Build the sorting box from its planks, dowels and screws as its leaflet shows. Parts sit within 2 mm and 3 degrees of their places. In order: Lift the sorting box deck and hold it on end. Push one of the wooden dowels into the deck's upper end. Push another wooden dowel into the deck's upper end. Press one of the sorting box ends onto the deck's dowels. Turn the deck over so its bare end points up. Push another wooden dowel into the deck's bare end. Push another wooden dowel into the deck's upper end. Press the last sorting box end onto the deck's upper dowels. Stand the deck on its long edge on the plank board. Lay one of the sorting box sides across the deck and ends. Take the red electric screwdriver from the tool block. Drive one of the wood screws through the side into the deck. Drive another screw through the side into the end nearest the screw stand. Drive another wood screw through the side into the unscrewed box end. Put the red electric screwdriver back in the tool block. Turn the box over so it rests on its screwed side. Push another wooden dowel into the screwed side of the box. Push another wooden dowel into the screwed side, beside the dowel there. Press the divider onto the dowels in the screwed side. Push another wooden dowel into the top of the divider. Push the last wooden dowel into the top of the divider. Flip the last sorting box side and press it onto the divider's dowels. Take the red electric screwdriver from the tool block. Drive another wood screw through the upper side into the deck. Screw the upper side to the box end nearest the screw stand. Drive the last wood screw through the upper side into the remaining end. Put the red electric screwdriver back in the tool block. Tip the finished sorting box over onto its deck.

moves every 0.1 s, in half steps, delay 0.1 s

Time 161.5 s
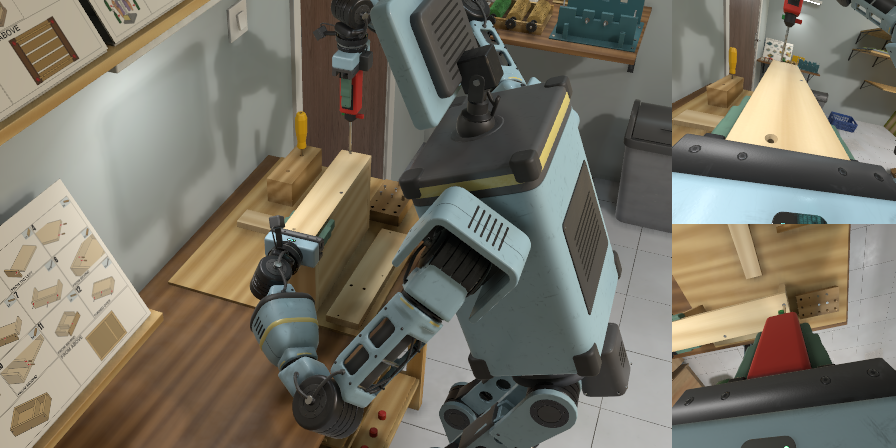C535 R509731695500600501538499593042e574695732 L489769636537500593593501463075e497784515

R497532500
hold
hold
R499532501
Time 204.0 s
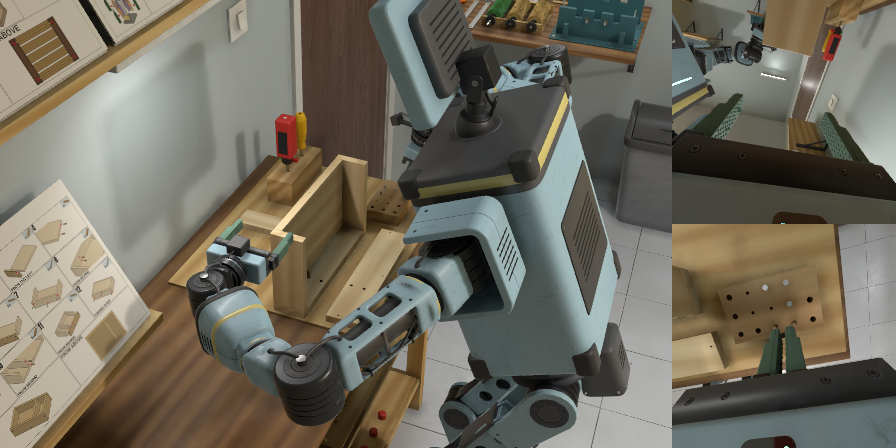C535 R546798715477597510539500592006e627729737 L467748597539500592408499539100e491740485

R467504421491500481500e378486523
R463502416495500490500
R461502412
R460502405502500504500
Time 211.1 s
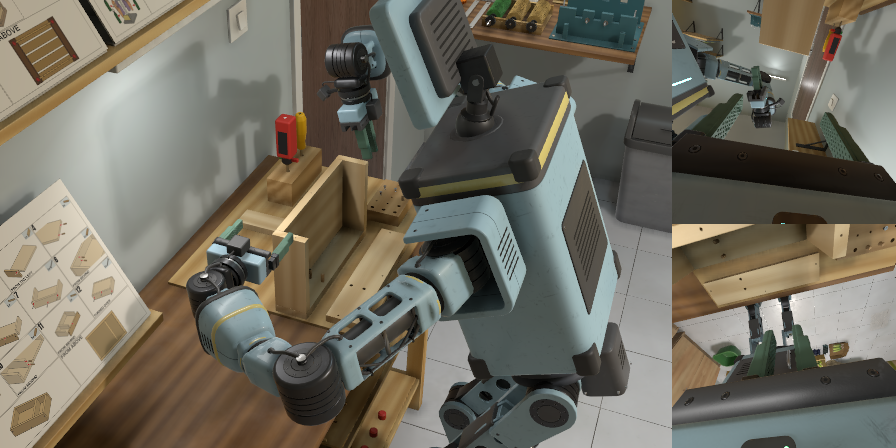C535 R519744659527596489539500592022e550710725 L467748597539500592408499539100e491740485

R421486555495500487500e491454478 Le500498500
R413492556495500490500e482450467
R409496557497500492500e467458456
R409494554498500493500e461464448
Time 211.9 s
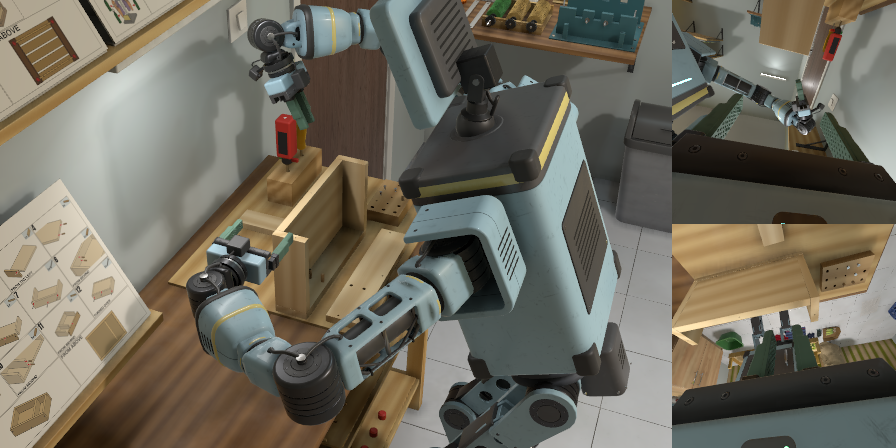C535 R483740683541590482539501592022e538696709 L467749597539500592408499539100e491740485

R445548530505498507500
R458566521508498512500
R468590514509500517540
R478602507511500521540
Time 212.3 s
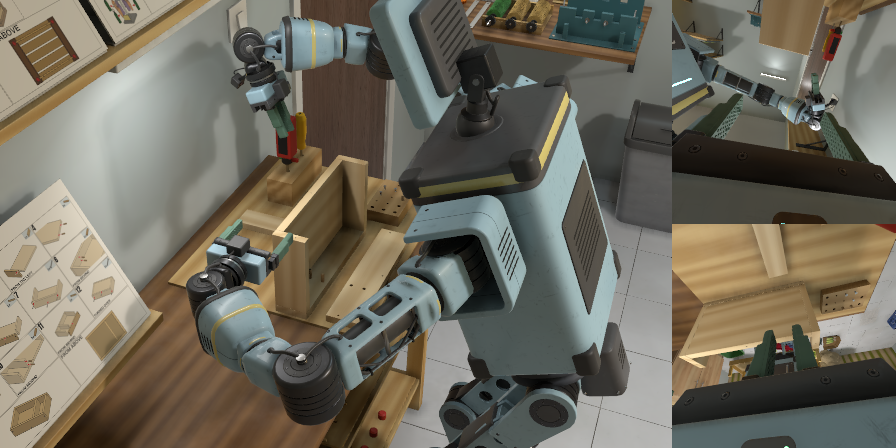C535 R473752688536592485538500592022e530703701 L467749597539500592408499539100e491740485

R485608502511500524540
R490612499509500525540e523526540
R490612499511500526527
R490610499511500526500
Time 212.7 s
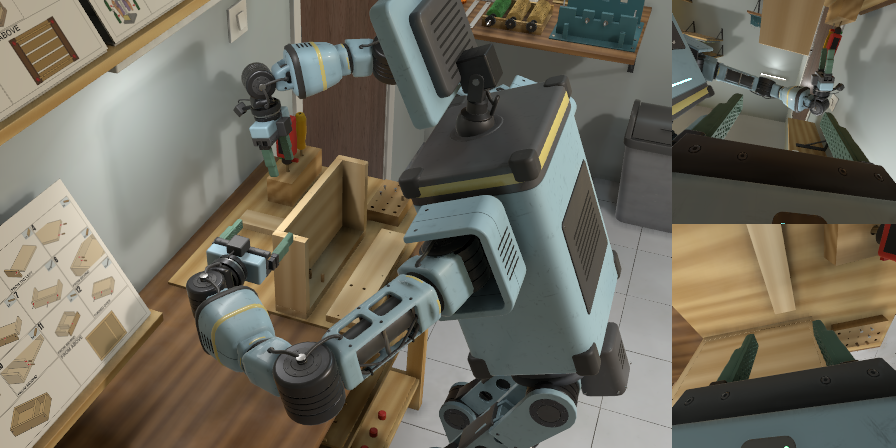C535 R470775689519598492538500592078e533710709 L467748597539500592408499539100e491740485

R490606499509500525500
R492590500508500521500
R493566499506500517500
R496538499
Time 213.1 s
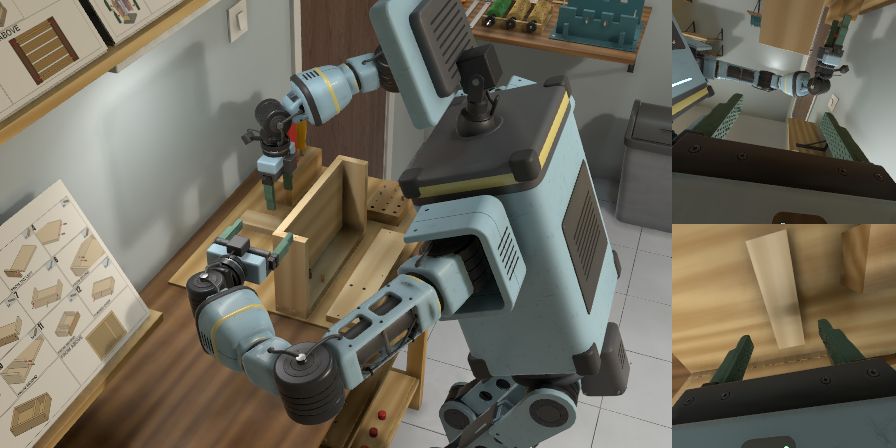C535 R468796689503600499538500592083e536717714 L467748597539500592408499539100e491740485

hold
hold
hold
R493514505
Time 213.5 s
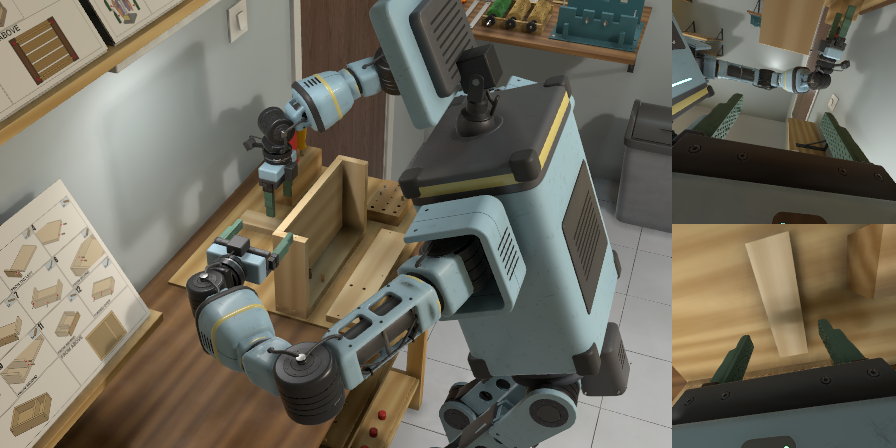C535 R467799688500600499538500592083e536719714 L467748597539500592408499539100e491740485

R483530509
R475548512
R472556512501502501500e475534474 L500500500
R479558511
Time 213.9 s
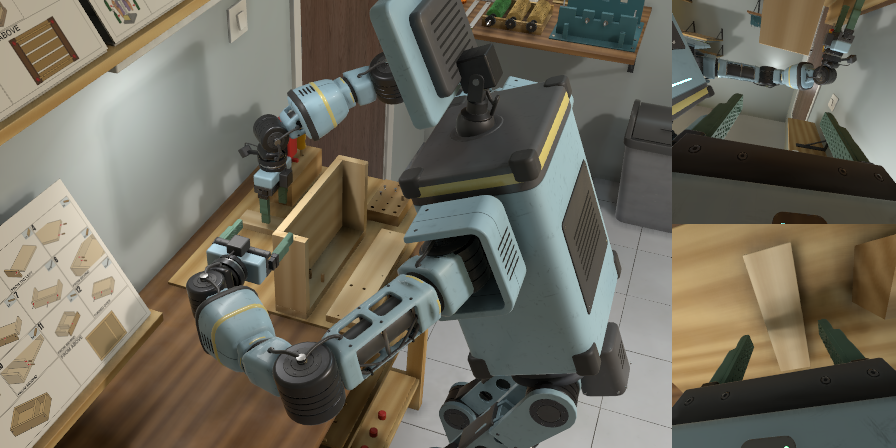C535 R463807690500600499538500592083e534724712 L467749597539500592408499539100e491740485

R486550506501500501500
R493538505
R499528501
R500514500
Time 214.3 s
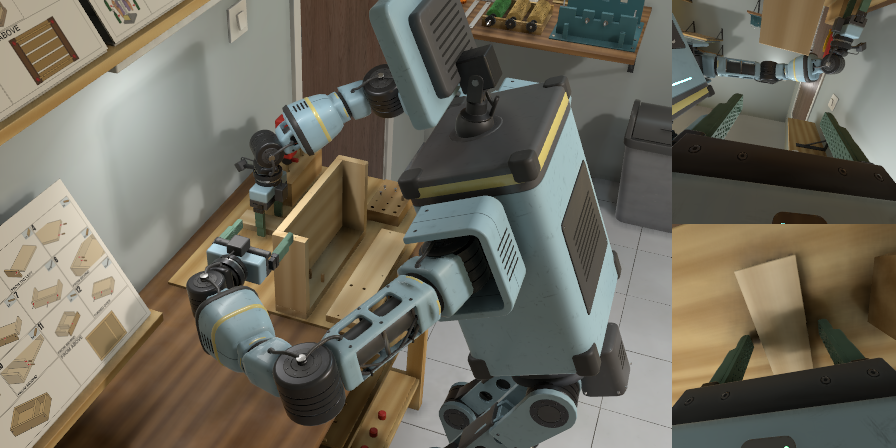C535 R461817692500600500539500592083e530730708 L467748597539500592408499539100e491740485

R500504500500500500460
R500500500500500500460
R500498500500500500460 L500500500501500501500
R500486500500500500460 L500498503505500513500
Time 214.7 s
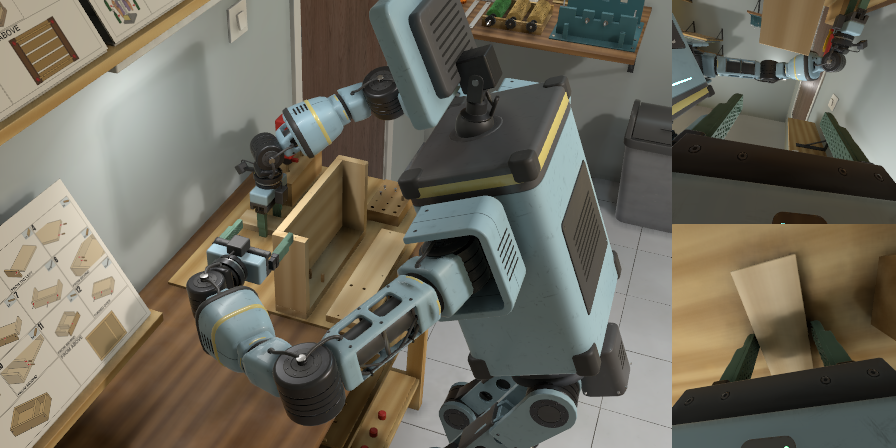C535 R461818692500600500539500592059e530732707 L467748597539500592408499539100e491740485

R500468500500500500490 L500494506511500526500
R500444500500500500490 L503488511519500542500
R500426500500500500490 L503488514523500551460
R501412499 L503486514525500556500
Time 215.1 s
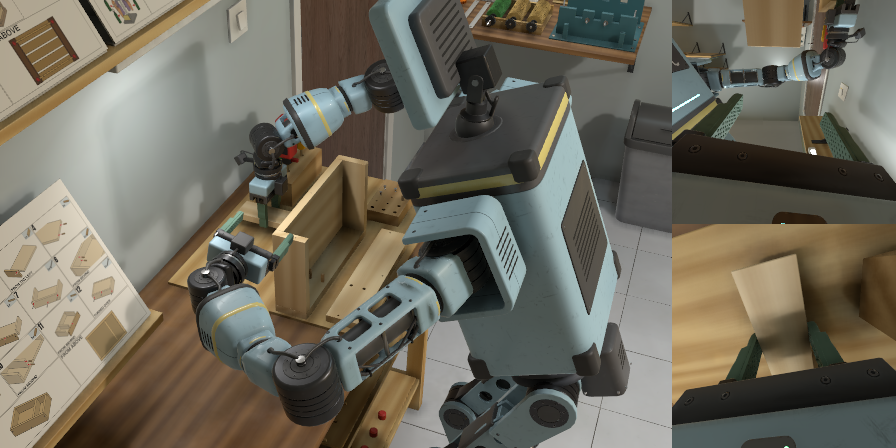C535 R461809692500600500539500592057e531728709 L467747598539500592411474538098e491741486

R501402499 L503486514523500557500
R500394500e510440504 L502486515525500559500
R501392499e508440500 L502486515526500557500
R500392500e510446498 L501486514526500557500
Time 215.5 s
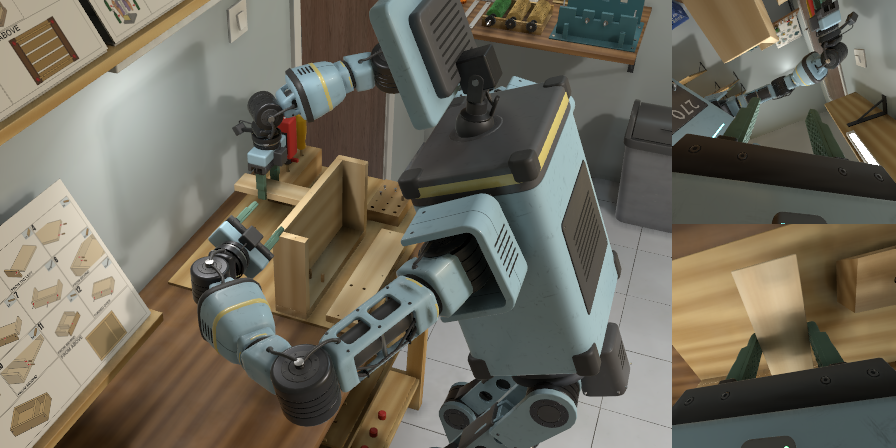C535 R461788692500600500539500592057e534716711 L467744602539501592432433529060e490743488

R501396499e510450495 L502486513523500557500
R503398497500504500500 L503486514525500556500
R507404495500508500500 L503486517525498556500
R514422491499516499500 L507490525523498551500
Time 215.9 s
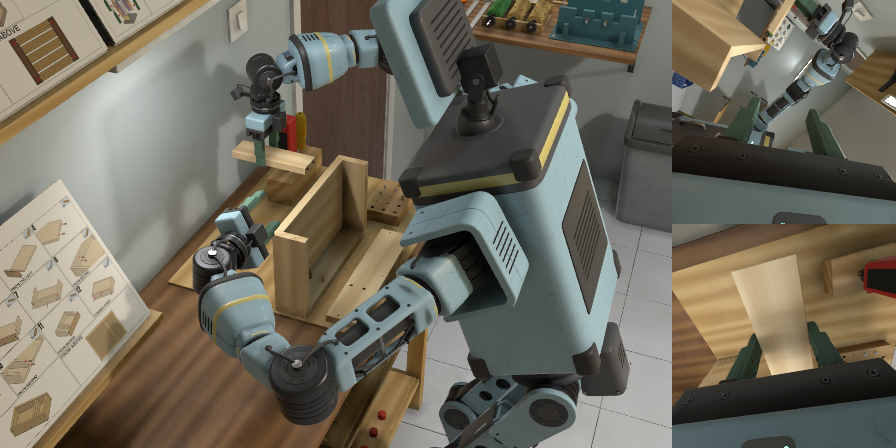C535 R461765691499600500540500591057e536705710 L468741605539500592467407514060e489746490

R518432487500526500500 L511490535520500546500
R525448482500536500500 L520496552515500533500e480512530
R530462476500544500500 L528502567509500522500
R537474472499552499500e524468506 L536508582503500511500
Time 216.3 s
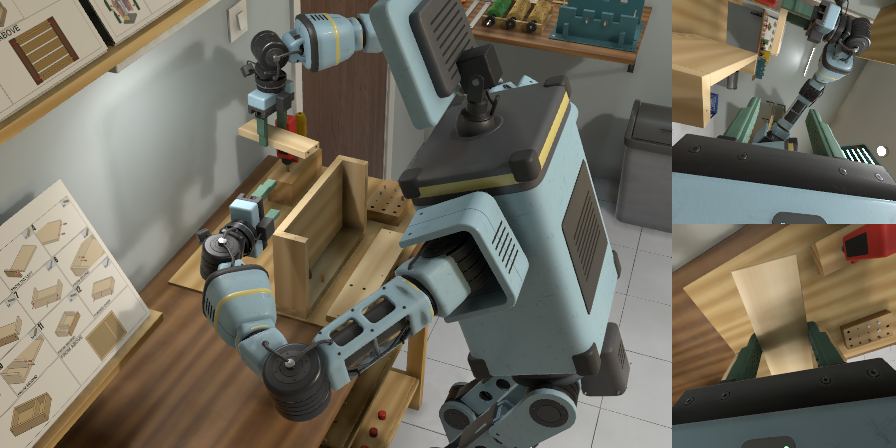C535 R466752688499600501560500580057e540697711 L471740614539500592497400501060e486749495

R541482467499556499500e528462505 L539510591502500504500
R544488467500560500500e527468506 L536508579
R544488467500560500500e526474508 L526506557
R543488466499560499500e523476505 L512504531
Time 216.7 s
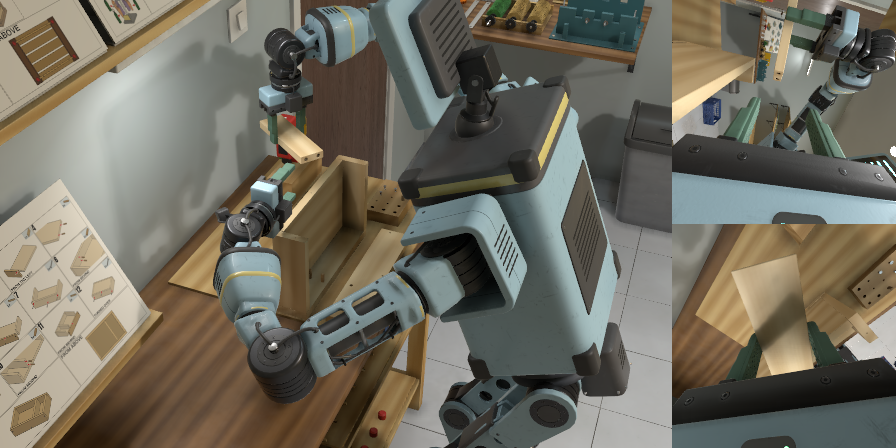C535 R475749681500600501588500548057e545690712 L479741631539500592501400500060e479752507

R543486466499562499500e526470502
R544488467500562500500e524472501
R543486466499562501500e527468498
R544488467499560499500e523480502
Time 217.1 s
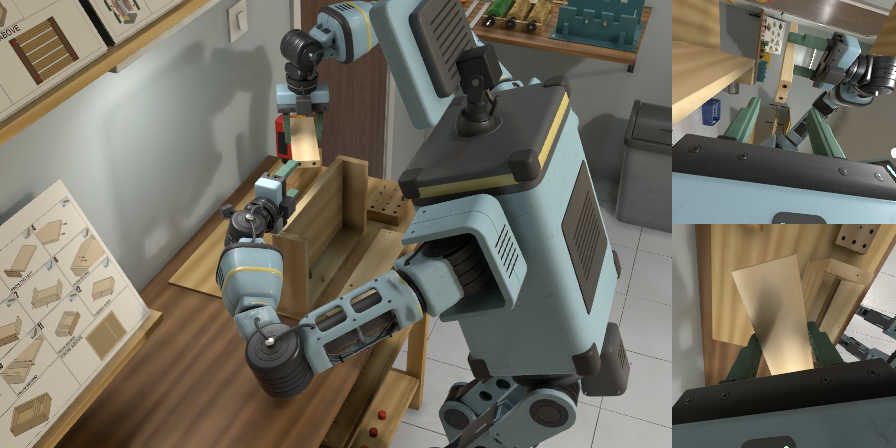C535 R484746674500600501600500504057e550684713 L479742634539500592500400500060e478752510

R541486470500558500500e516492506
R533490476500548500500
R523492481500534500500
R512496490499518499500e503500503
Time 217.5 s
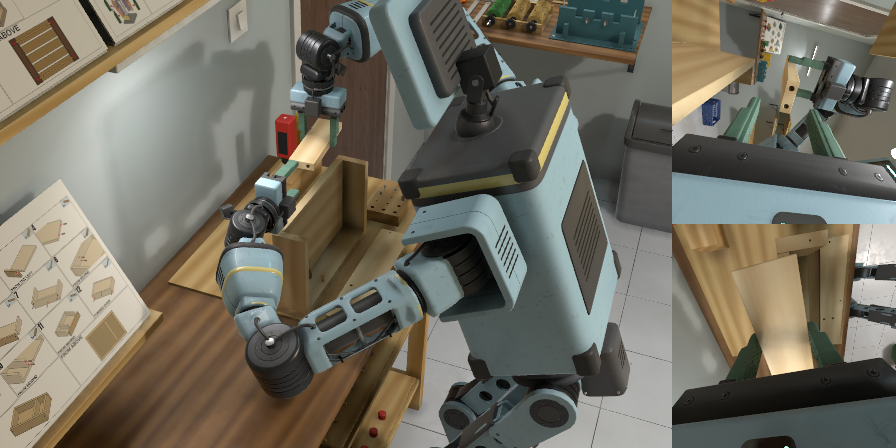C535 R492743668500600501594500466057e555681713 L479742634539500592500400500060e478752510

hold
hold
hold
L508496515
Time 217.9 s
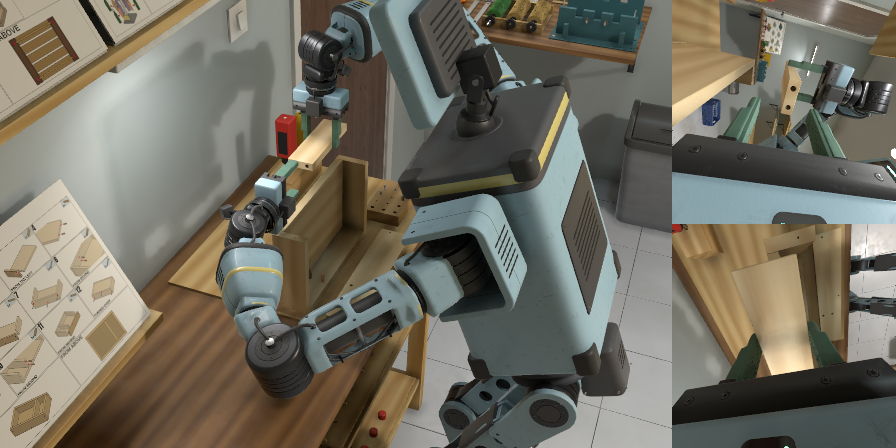C535 R493743668501600500592499461057e555681714 L479742634539500592500400500060e478752510

L514494535
R500500500 L523492557501502501500
L530492574
L534492578
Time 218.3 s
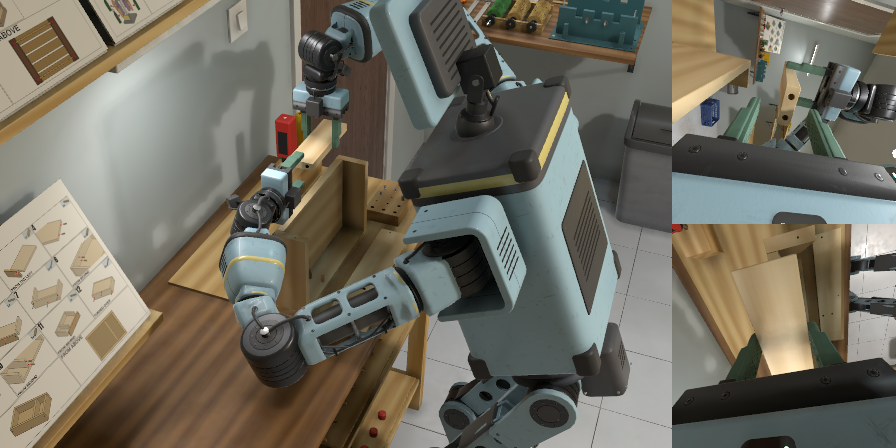C535 R493743667501600500592499461057e555681714 L483740643540500592501400499060e476752516

L533496574
L528500561
L523500549
L514500532
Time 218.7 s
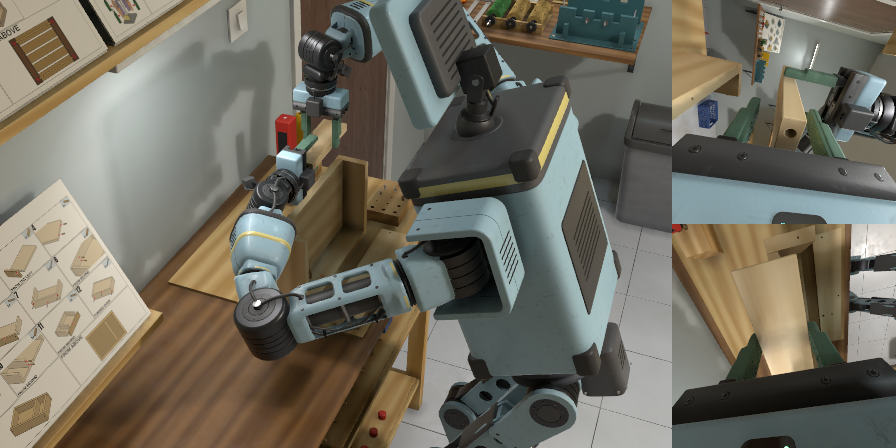C535 R493743667501600500592499461057e555681714 L489740658540500592501400499060e472751530

L508500518
hold
hold
L500500500500500500460
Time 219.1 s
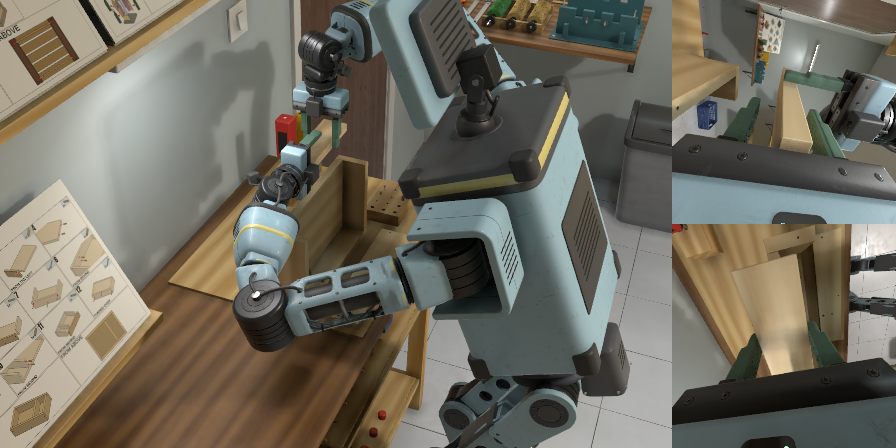C535 R493743667501600500592499461057e555681714 L491740661539500592501400499060e471750535

L500500500500500500460
L500500500500500500460
L500500500500500500460
hold
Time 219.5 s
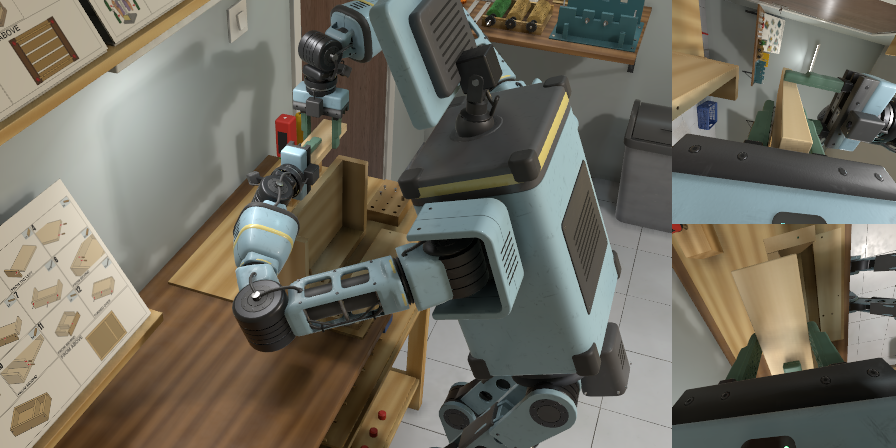C535 R493743667501600500592499461057e555681714 L491740661539500592501400499020e471750535

hold
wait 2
R500500500500500500528
hold
hold
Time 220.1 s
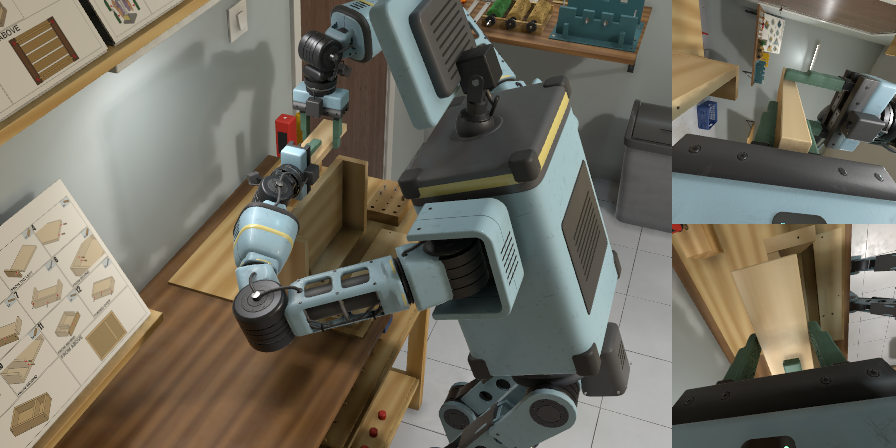C535 R493743667501600500592500461068e555681714 L491740661539500592501400500018e471750535

hold
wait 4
R500490500
R500474500
R504458501500496500500
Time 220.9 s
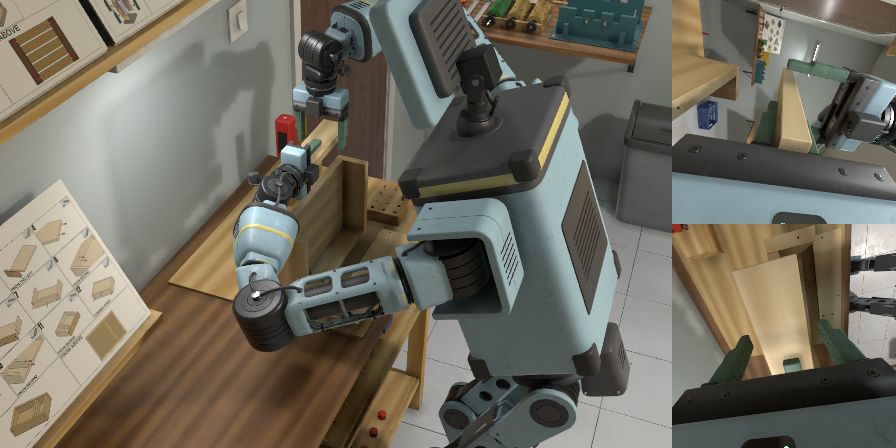C535 R493743668501600500592499461085e555680713 L491740661539500592501400500018e471750535

R513452507500488500500e513500509
R528462520500474500500e522516529
R542486537500458500500
R554504545500446500500 L503500500497500503500
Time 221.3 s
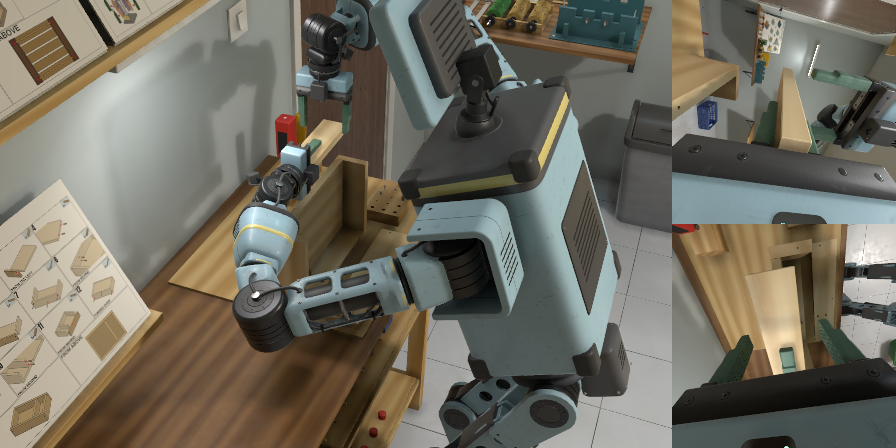C535 R496734669501600500596500471085e558681716 L491740661539500592501400500018e471750535

R558512546500440500500 L507500495490500505500
R558516540500438500500 L509496487478500509500
R554520533500442500500e550530538 L515496475464502516500e484374485
R550526525500442500500e545528531 L519496468454502520500e492354488
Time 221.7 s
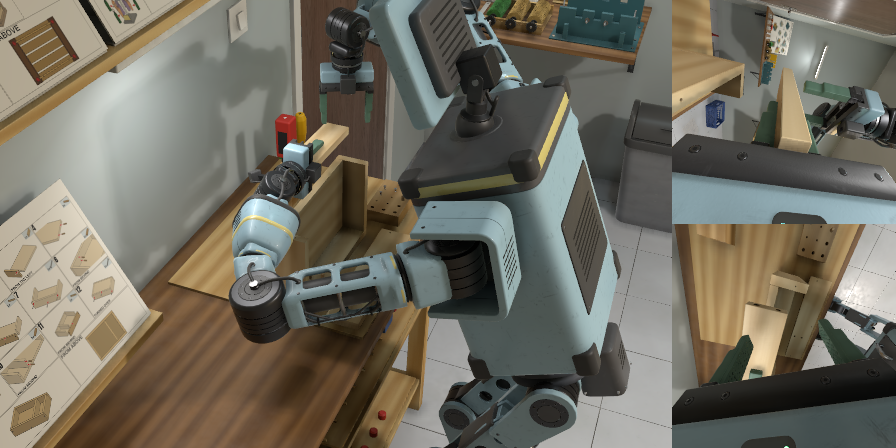C535 R508736679500600500599500513085e569688727 L492740660539509592504400508018e469740533

R547532517501440499500e538530527 L520496464449500523500e505358494
R544538505501440499460e528532523 L518494463444498525500e517362505
R539542496500440500460e521530519 L517492461444498525500e529370516
R536548487499440499460e513528515 L515496460443498523500e532382524
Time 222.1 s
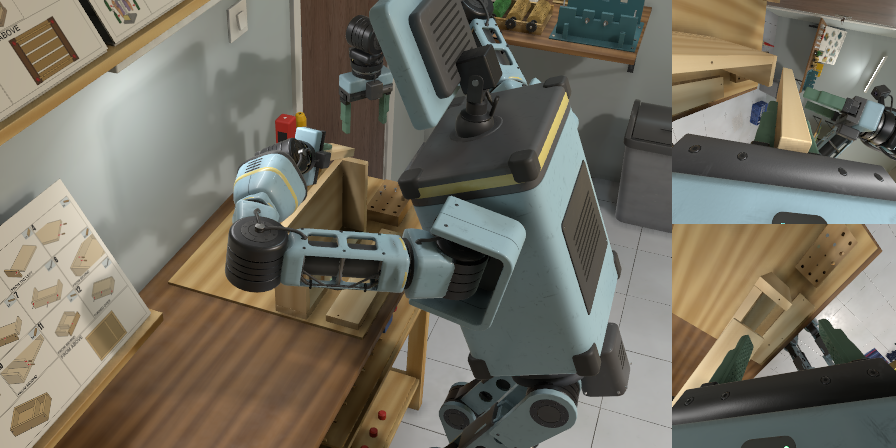C535 R518742683500600500584500555079e577694733 L496739653535547581520412543018e469710532

R533550485500440500460 L514502461444500522500e535398535
R529554483501446499474 L510512466446500523500e536416550
R522560485501456499500 L505524474446500523500
R514568488500470500500 L501538482446500523500
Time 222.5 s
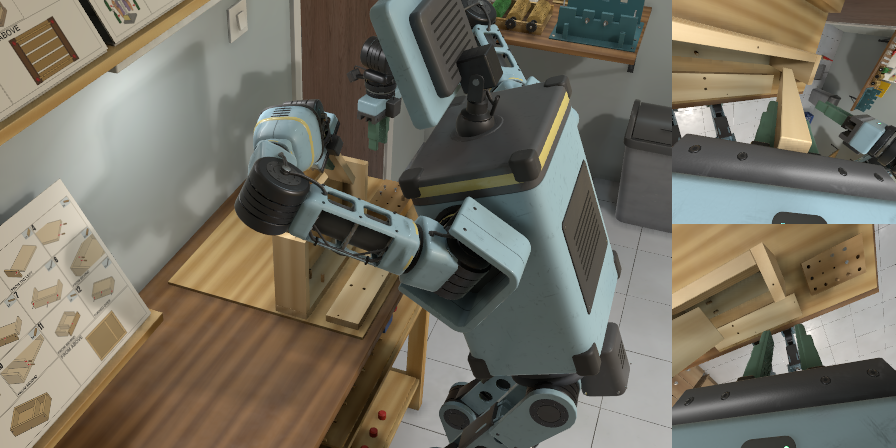C535 R526753680500600500552500585024e579700736 L499740644523581554532441574018e477688539

R507576493500484500500 L497546486446500523500
R501572496500492500500e487528505 L494552489448500520500
R497558497e489516500 L494556489455500519500
R497538497e492512500 L493560493467500515500
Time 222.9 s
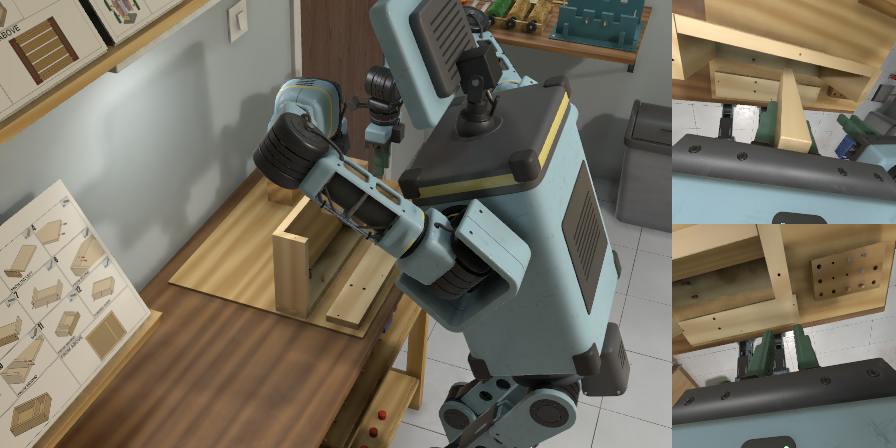C535 R528768678500600500538500592024e577707737 L499749641508598517538481590018e484679557

L493572496481500509500
L493574502492500503500
R500502500 L493584502497500500500
L492572503
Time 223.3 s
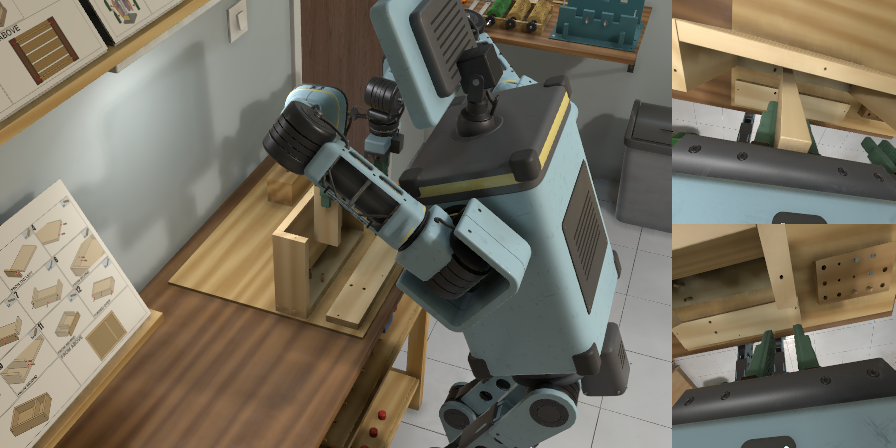C535 R527773677500600500538500592024e576709737 L497764640500600500539500592018e485683569

L494556503
L497536503
L499516501
hold
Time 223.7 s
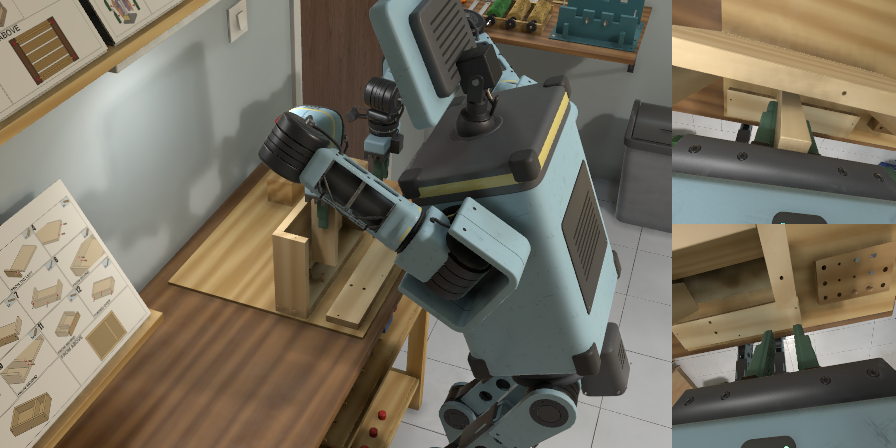C535 R527773677500600500538500592024e576709737 L495777641500600500539500592018e483689573

hold
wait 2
L493498493
L485498486501502499500
L479500481
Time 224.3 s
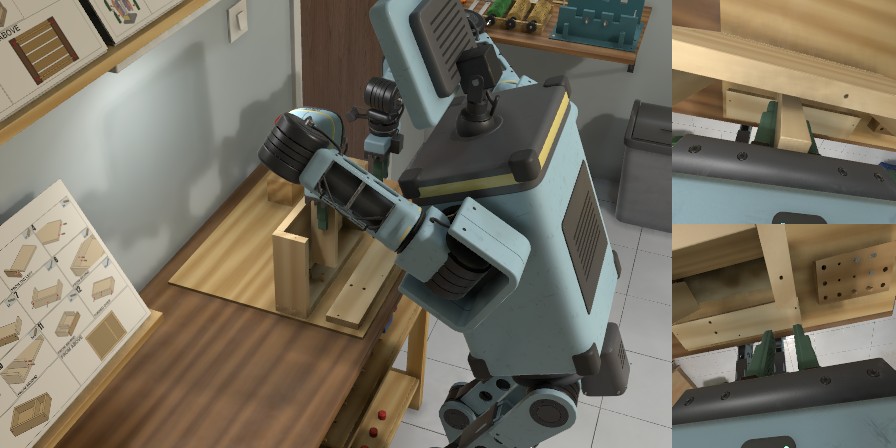C535 R527773677500600500538500592024e576709737 L495777640500600500539500592018e483689573

L478502480500502497500
L484508485e494502486
L491514492e497504497
L497516497500500500500e499504501
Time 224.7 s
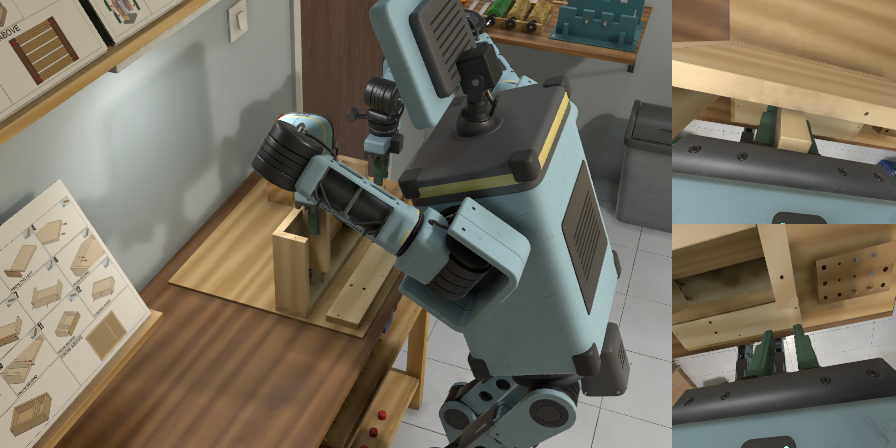C535 R527773677500600500538500592024e576709737 L491778637502600500540499592018e480690568

L499516501
L500516500
L501518501
L499524501
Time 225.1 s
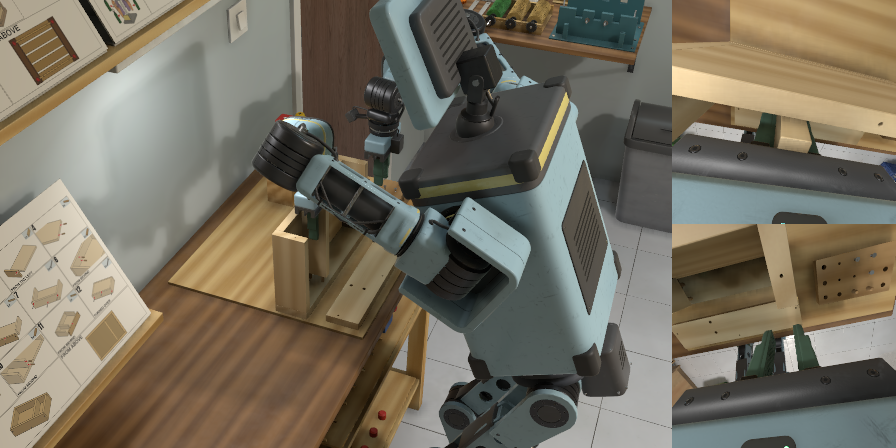C535 R528773677500600500538500592024e576709737 L490780636501600500540500592018e481690569

L499526501
L499530501
L499532501
hold
